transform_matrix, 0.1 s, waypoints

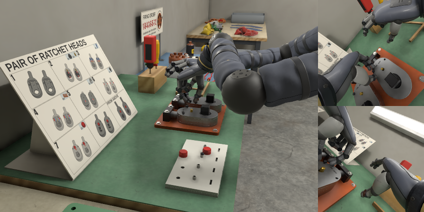R 625 -139 73, 61 35 -71, 62 35 71, 87, tips 15 -4 124, 23 97 125, 6 97 125, -10 40 66, -21 39 60. L 551 -24 56, 0 1 -100, -95 31 1, 18, tips 15 -30 124, 24 -63 125, 7 -63 125, -10 -41 64, -21 -39 59. Base. Camera 366 967 422, 27 -89 -37, -96 -29 0
right matrix: -0.497 0.616 0.612 0.625 0.868 0.351 0.352 -0.139 0.002 0.705 -0.709 0.073; gripper: 0.087; thumb: 0.015 -0.004 0.124; index: 0.023 0.097 0.125; middle: 0.006 0.097 0.125; ring: -0.010 0.040 0.066; little: -0.021 0.039 0.060
left matrix: -0.312 -0.950 -0.003 0.551 -0.950 0.312 0.006 -0.024 -0.004 0.005 -1.000 0.056; gripper: 0.018; thumb: 0.015 -0.030 0.124; index: 0.024 -0.063 0.125; middle: 0.007 -0.063 0.125; ring: -0.010 -0.041 0.064; little: -0.021 -0.039 0.059
base: 0.000 0.000 0.000

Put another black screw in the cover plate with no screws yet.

right matrix: -0.500 0.616 0.609 0.624 0.866 0.354 0.352 -0.138 0.001 0.703 -0.711 0.074; thumb: 0.015 -0.005 0.124; index: 0.023 0.098 0.125; ring: -0.010 0.041 0.065
left matrix: -0.314 -0.949 -0.002 0.551 -0.949 0.314 0.006 -0.024 -0.005 0.004 -1.000 0.056; gripper: 0.016; thumb: 0.015 -0.032 0.124; index: 0.023 -0.063 0.125; middle: 0.006 -0.062 0.125; little: -0.021 -0.039 0.060
base: 0.000 0.000 -0.001
